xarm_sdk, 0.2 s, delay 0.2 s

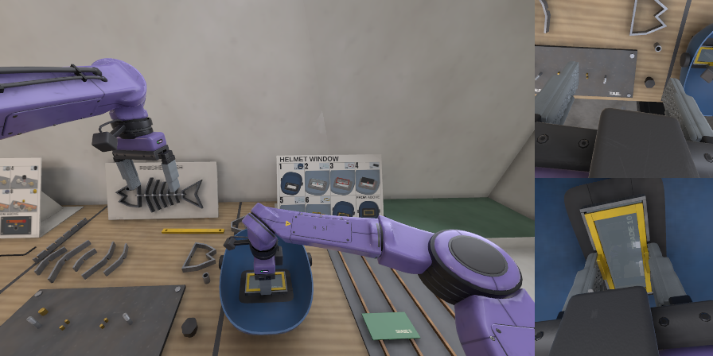R 447 47 23, 1 -3 -100, -99 -14 0, 50. L 485 324 294, 0 0 -100, 0 -100 0, 94. Base. Camera 141 10 511, 88 9 -47, 11 -99 0
right.set_servo_cartesian([447.1, 47.4, 22.7, -179.8, -1.6, -82.0])
right.set_gripper_position(455)
left.set_servo_cartesian([484.8, 324.3, 294.0, -180.0, -0.1, 0.0])
left.set_gripper_position(850)
base.move(0.0, 0.0, 0.0)

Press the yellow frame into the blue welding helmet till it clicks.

right.set_servo_cartesian([447.2, 47.1, 19.2, -180.0, -0.3, -81.9])
right.set_gripper_position(365)
left.set_servo_cartesian([484.8, 324.2, 294.0, -180.0, -0.1, 0.0])
base.move(0.2, 0.0, 0.0)
